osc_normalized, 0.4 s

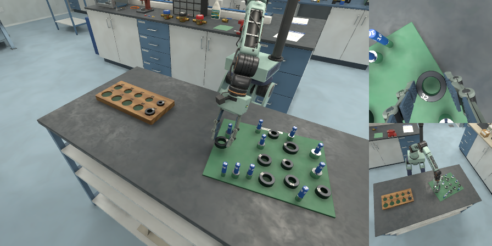R 660 243 64, 32 2 -95, 6 -100 0, 52. Base. Camera 1169 498 617, -57 -50 -65, -66 75 -1

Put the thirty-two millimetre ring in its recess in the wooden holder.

[0.087, -0.580, 0.044, 0.002, -0.016, -0.060, 0.37, 0.000, 0.000, 0.000]
